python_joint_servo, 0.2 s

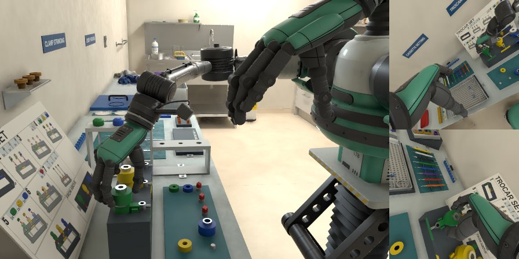R joints 88 17 -90 81 69 -55 29, 550 78 156, 0 -1 -100, 76 65 -1, 49, tips 15 15 124, 24 78 126, 6 79 126, -10 41 62, -21 39 58. L joints 90 90 -45 138 95 -94 48, 324 275 378, 0 0 -100, -100 0 0, 96, tips 15 12 123, 21 -106 124, 4 -106 125, -13 -107 122, -28 -104 102. Torso joints 343. Base. Camera 476 653 483, -11 -94 -32, -99 11 2
right.servo_j([1.540, 0.302, -1.577, 1.411, 1.210, -0.957, 0.500])
right.gripper.move(0.049)
right.move_thumb(0.015, 0.015, 0.124)
right.move_index(0.024, 0.078, 0.126)
right.move_middle(0.006, 0.079, 0.126)
right.move_ring(-0.010, 0.041, 0.062)
right.move_little(-0.021, 0.039, 0.058)
left.servo_j([1.573, 1.566, -0.778, 2.400, 1.654, -1.649, 0.838])
left.gripper.move(0.096)
left.move_thumb(0.015, 0.012, 0.123)
left.move_index(0.021, -0.106, 0.124)
left.move_middle(0.004, -0.106, 0.125)
left.move_ring(-0.013, -0.107, 0.122)
left.move_little(-0.028, -0.104, 0.102)
torso.move(0.343)
base.move(0.000, 0.000, 0.000)

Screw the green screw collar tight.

right.servo_j([1.488, 0.289, -1.493, 1.260, 1.547, -0.940, -0.171])
right.move_thumb(0.015, 0.016, 0.124)
right.move_index(0.024, 0.077, 0.126)
right.move_middle(0.006, 0.078, 0.125)
right.move_ring(-0.010, 0.041, 0.064)
right.move_little(-0.021, 0.039, 0.059)
left.servo_j([1.572, 1.568, -0.778, 2.401, 1.653, -1.648, 0.837])
